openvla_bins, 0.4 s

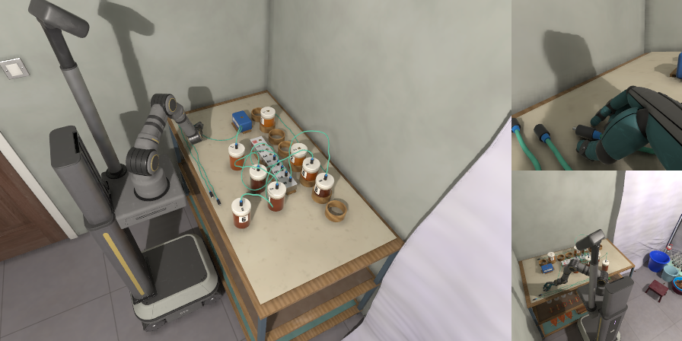R -357 -244 1826, -60 -1 80, 65 -60 47, 14, tips 13 20 104, 13 58 105, 5 36 62. Base. Camera 1187, 0 -68 -73

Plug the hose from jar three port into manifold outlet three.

128 131 131 128 128 128 0 129 131 128 128 124 128 128 128 128 128 128 128
